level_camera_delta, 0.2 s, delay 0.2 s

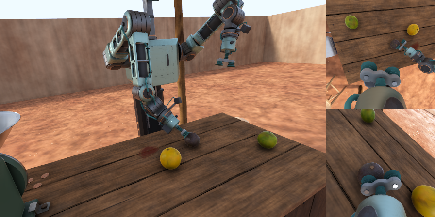R 69 345 620, 69 59 -43, -10 -51 -86, 0. L 245 91 715, -20 96 -21, -98 -20 -1, 40. Camera 397, -3 33 94, 100 8 0

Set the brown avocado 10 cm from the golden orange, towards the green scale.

R496477495498502500500 L500500500
